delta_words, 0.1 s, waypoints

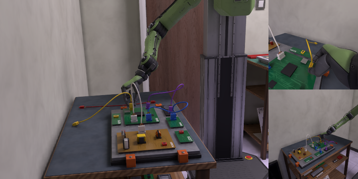R -38 427 1283, 1 90 -45, -99 -6 -15, 6, tips 18 32 124, 18 60 126, 6 45 63, -10 44 56. Base. Camera 1271, -1 27 96, 100 5 0

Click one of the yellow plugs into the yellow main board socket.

R right 5 down 2 away 1 tipaway 1 cw 1 close 6t501520493i502481492m500500500r500500500 B500500500
